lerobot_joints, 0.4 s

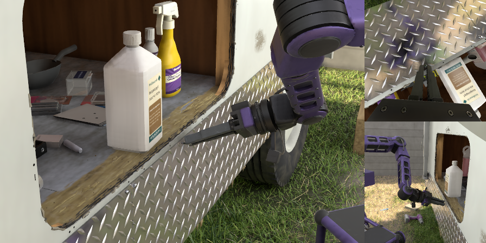R joints -84 89 -48 118 -3 -86 87, 419 398 -13, 45 81 -38, -60 59 54, 7. Torso joints 55. Camera -585 794 461, 87 -32 -37, -35 -94 0
{"j1.pos": -84.0, "j2.pos": 88.6, "j3.pos": -47.7, "j4.pos": 118.5, "j5.pos": -2.8, "j6.pos": -86.1, "j7.pos": 87.2, "grip.pos": 9, "t1.pos": 55.4}

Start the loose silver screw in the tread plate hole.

{"j1.pos": -83.8, "j2.pos": 88.5, "j3.pos": -47.8, "j4.pos": 117.9, "j5.pos": -3.0, "j6.pos": -85.5, "j7.pos": 87.3, "grip.pos": 6, "t1.pos": 55.4}
